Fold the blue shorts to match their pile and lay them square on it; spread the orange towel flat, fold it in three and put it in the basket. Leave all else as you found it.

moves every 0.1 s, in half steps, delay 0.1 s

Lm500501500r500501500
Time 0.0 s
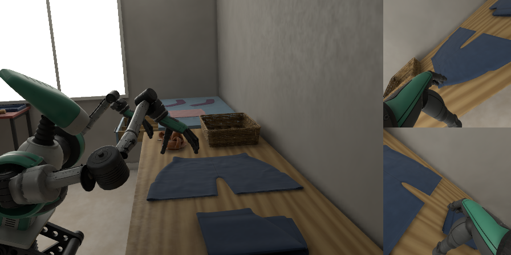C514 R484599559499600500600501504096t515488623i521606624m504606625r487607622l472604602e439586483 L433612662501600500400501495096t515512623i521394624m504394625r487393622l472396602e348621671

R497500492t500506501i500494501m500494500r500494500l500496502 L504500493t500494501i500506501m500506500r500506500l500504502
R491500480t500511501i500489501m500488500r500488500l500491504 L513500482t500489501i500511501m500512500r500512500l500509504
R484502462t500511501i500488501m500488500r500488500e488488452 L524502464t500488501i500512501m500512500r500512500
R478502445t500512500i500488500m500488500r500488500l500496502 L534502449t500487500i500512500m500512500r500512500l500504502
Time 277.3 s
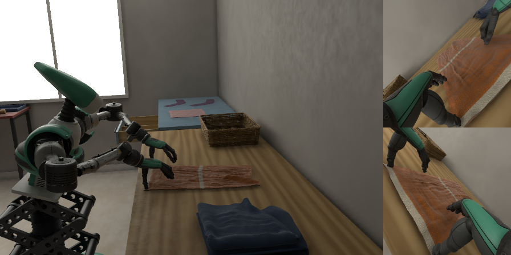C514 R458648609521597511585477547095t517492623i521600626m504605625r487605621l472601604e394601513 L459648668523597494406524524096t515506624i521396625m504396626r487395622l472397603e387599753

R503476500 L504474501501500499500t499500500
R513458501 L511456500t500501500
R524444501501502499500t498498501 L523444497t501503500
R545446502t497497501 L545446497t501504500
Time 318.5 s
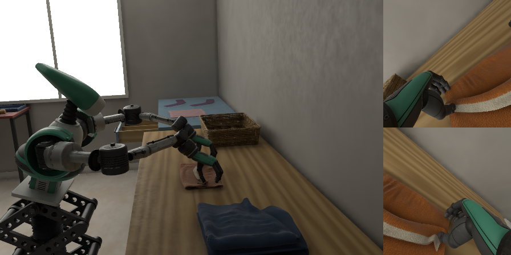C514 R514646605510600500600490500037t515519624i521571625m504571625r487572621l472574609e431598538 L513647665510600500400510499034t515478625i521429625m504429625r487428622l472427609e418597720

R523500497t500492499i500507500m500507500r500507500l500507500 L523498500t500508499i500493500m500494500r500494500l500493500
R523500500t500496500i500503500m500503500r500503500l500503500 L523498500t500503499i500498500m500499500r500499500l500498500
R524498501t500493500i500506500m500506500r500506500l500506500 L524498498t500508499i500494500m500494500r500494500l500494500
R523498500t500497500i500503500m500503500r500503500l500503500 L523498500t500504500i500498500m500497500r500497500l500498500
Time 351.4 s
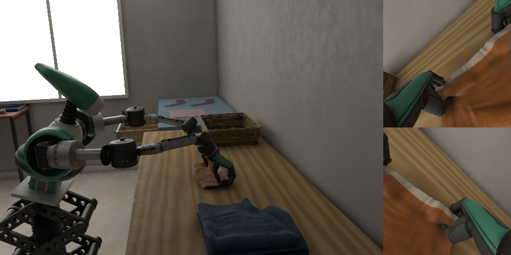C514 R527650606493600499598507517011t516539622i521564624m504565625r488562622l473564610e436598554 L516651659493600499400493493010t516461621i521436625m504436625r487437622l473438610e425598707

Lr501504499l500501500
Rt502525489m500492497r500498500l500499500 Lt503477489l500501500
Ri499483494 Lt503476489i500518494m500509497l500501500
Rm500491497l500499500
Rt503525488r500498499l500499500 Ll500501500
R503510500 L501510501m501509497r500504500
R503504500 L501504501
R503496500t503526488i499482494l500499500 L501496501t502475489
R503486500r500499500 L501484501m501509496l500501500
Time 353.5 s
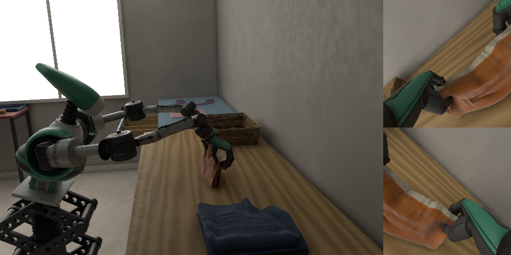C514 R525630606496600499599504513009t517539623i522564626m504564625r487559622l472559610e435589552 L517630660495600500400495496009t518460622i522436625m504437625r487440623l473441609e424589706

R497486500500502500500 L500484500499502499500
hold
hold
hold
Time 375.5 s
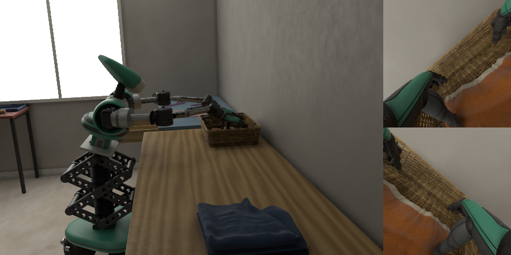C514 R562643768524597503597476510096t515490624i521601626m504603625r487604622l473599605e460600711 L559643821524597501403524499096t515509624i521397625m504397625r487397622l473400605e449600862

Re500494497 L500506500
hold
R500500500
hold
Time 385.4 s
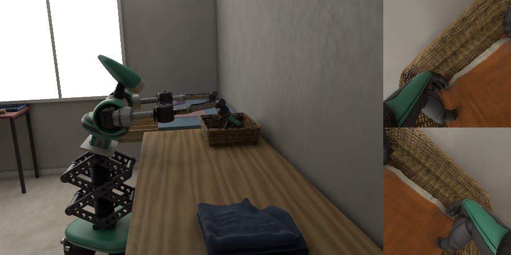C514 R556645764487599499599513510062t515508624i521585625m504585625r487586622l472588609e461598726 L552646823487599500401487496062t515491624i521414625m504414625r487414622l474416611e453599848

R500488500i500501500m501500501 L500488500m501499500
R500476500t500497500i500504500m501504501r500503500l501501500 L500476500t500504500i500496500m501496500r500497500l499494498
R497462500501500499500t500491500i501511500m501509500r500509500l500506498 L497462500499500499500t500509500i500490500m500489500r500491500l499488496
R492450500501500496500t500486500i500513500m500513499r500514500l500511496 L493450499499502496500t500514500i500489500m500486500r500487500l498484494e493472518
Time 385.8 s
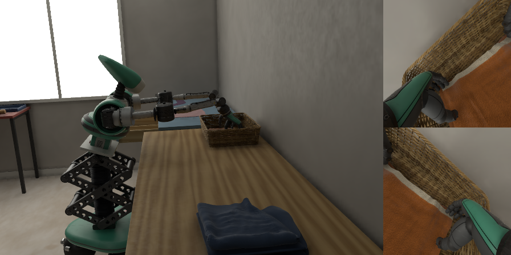C514 R556641764487599499599513510071t515505624i521591626m504590626r487590622l473591609e461596726 L552642823487599500401487496071t515496625i521410626m504409626r487410622l474412610e453597848

R484440499501498493500t500485499i500513499m500515499r500512500 L484440499500502492500t500515499i500489500m500486500r500485500l499488495
R477436500500498492500r500508500l500507497 L475436497501502490500r500491500l500493497
R472438500500498489500r500506500l499507497e492470439 L467438499500502489500i500495499r500495499l499494497
R469438500500498489500e490466442 L467438499500502489500
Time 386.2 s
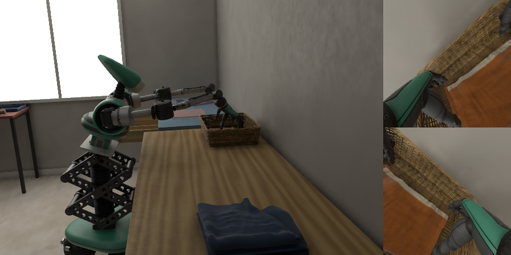C514 R552629764493600499599507511096t515490623i521604625m504604625r487603622l473600605e460591716 L548630823494600500400494498096t515510624i521398625m504396626r487396622l473400605e450591858

R469438497501496490500e488472449 L467436499500504489500r500499500
R469436497503496491500e487472459 L469434497500506492500
R470436496503496491500 L469434500500506492500
R467438496500496492500 L466436500500504492500
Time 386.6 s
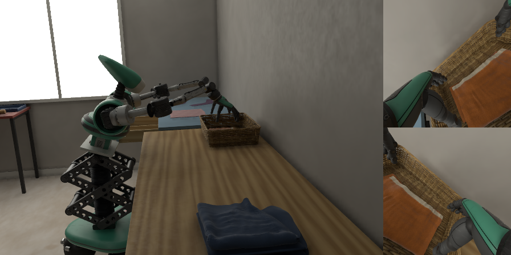C514 R546616763501600500599499514096t515490623i521604625m504605625r487605622l472601604e457585706 L542616822501600500400501501096t515511623i522396625m504396626r487395622l472397603e445586866

R466444497500494492500 L465444502500504492500
R463446497501494493500 L463446500499504493500
R460450495501498496500 L458450500499504496500
R453454493501500499500 L453454499e478480526
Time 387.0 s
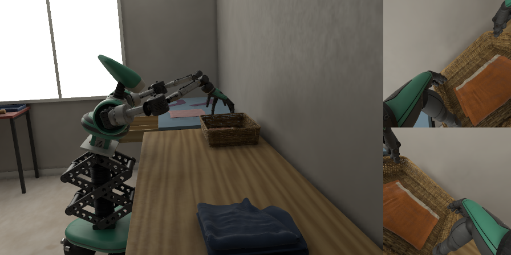C514 R539606763506600500598494517096t515490623i521604625m504605625r487605622l472601604e455582701 L535606822507600500400507503096t515511623i522396625m504396626r487395622l472397603e442584871

R448458493e479482468 L448460502e476480527
R445464493e480480469 L445464502e473482527
R446466495e480480475 L445466502500500500500
R449474495e483490475 L446474500
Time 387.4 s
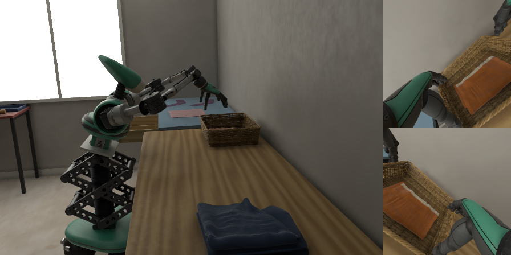C514 R529598761507600501598493517096t515490623i521604625m504605625r487605622l472601604e451578694 L525598822507600499400507504096t515511623i522396625m504396626r487395622l472397603e437580877

R459484493e487496479 L456484502
R472488495e489496483 L470488502
R484494499500500500500 L486494500
L494496500
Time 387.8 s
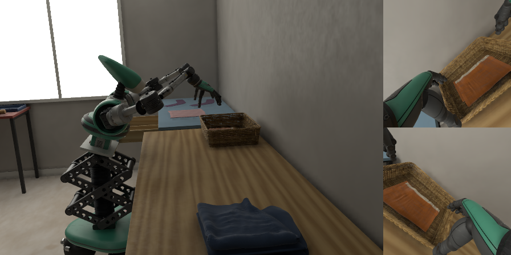C514 R521594760507600501598493517096t515490623i521604625m504605625r487605622l472601604e448576689 L517595823507600499400507504096t515511623i522396625m504396626r487395622l472397603e433579881

hold
hold
hold
R499498499
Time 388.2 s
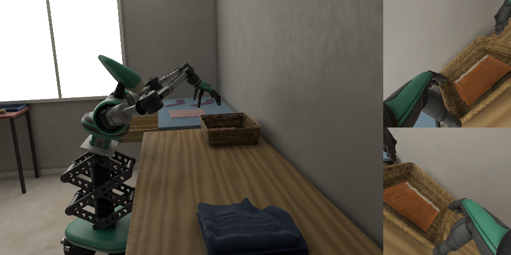C514 R521595760506600501598493517096t515490623i521604625m504605625r487605622l472601604e448576689 L516595823507600499400507504096t515511623i522396625m504396626r487395622l472397603e433579881

hold
hold
hold
hold
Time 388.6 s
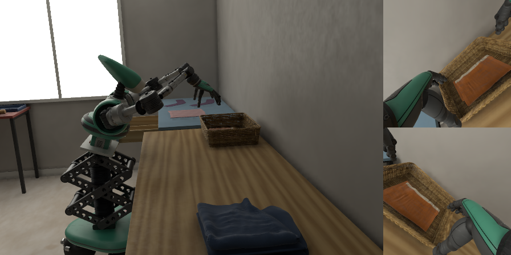C514 R521594760506600501598494517096t515490623i521604625m504605625r487605622l472601604e448576689 L516595823507600499400507504096t515511623i522396625m504396626r487395622l472397603e433579881

hold
hold
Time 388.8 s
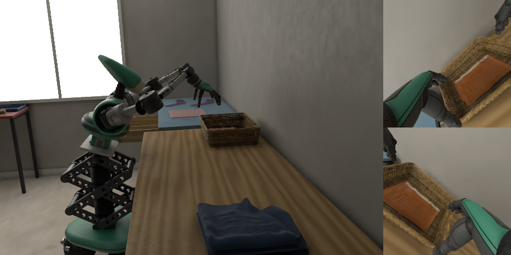C514 R521594760506600501598494517096t515490623i521604625m504605625r487605622l472601604e448576689 L516595823507600499400507504096t515511623i522396625m504396626r487395622l472397603e433579881

hold
hold
hold
hold
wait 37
done
